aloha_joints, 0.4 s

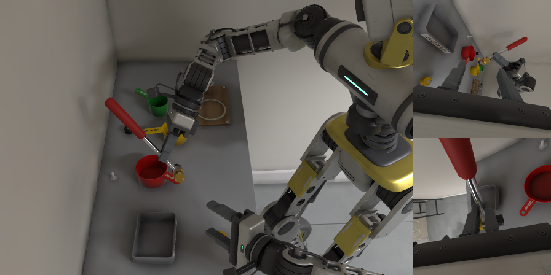R joints 46 47 -43 118 49 -74 -101, 516 -165 191, 62 29 -73, -25 -81 -53, 11. L joints 45 45 -52 99 -65 38 -164, 499 51 195, 28 -92 -26, -21 -33 92, 60. Torso joints 403. Base. Camera 749 478 991, -33 -59 -73, -88 48 0
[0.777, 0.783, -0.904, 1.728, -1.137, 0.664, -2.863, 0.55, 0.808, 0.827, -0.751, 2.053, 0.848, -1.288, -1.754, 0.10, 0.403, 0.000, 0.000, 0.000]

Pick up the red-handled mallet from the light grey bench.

[0.776, 0.783, -0.904, 1.729, -1.137, 0.664, -2.864, 0.55, 1.005, 0.600, -0.960, 1.943, 0.739, -1.251, -2.129, 0.00, 0.403, 0.000, 0.000, 0.000]
